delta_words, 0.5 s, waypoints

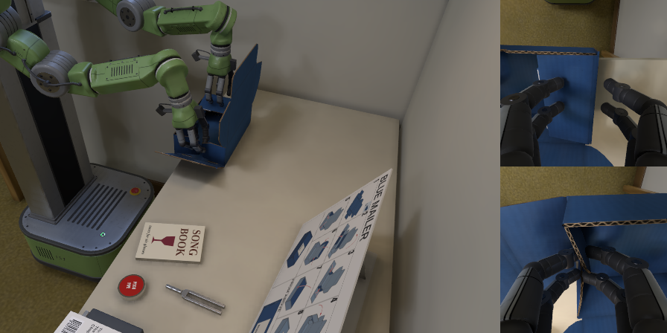R -103 759 925, 27 96 -2, 31 -6 95, 0, tips 18 -5 144, 18 9 142, -18 4 141, -18 -11 147. L -52 716 1129, 0 100 -1, 31 1 95, 50, tips 18 33 147, 18 -33 147, -18 -34 147, -18 33 146. Base. Camera 802, 4 67 74, 100 -6 0

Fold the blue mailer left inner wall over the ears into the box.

R down 4 away 2 tipaway 0 open 1t500512494i500488495m500487493r500515494 L right 2 down 36 away 2 tipnear 7 cw 1 tipright 10 close 16t500491500i500508500m500509499r500492500 B501500500
